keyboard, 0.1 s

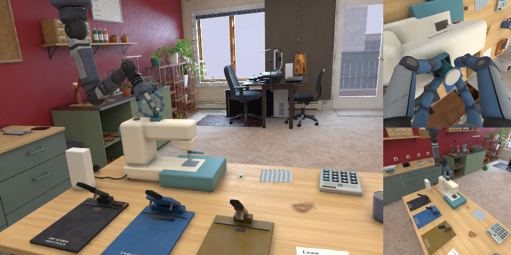R -185 265 1324, 46 83 -31, 9 -39 -91, 37, tips 0 -25 145, 28 0 146, 0 29 146, -28 1 145. Base. Camera 1345, -2 26 97, 100 7 0

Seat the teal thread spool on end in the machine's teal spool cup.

> d1 r5 z5 thumb 0 -1 0 ring -1 0 0
